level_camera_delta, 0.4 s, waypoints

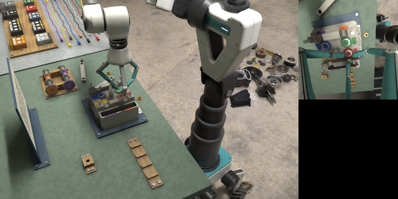R -100 685 777, 0 100 -8, 97 -2 -25, 25, tips 0 -19 167, 17 9 167, -17 10 168. Camera 777, 0 68 74, 100 0 0

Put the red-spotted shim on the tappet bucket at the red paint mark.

R501496500509500500501t500499501i500500500m500500500
